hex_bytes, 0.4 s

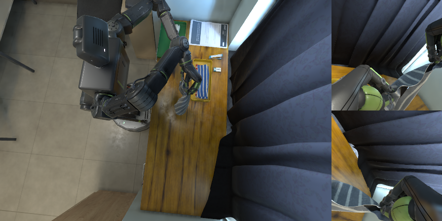R 112 790 257, -25 67 -70, 95 2 -32, 0, tips 14 42 124, 21 50 125, 3 51 127, -12 47 122, -27 49 109. L 104 919 357, -30 26 -92, -95 2 31, 0, tips 16 -42 125, 24 -51 126, 4 -50 125, -13 -46 122, -28 -49 110. Base. Camera 1922, 0 98 20, 100 0 0

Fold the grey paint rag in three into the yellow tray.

8D07D27E071FA4E70BFFF8008008008008008008008008008008008008008008008367FB5C463D69B87AFFF800800800800800800800800800800800800800800800800800800
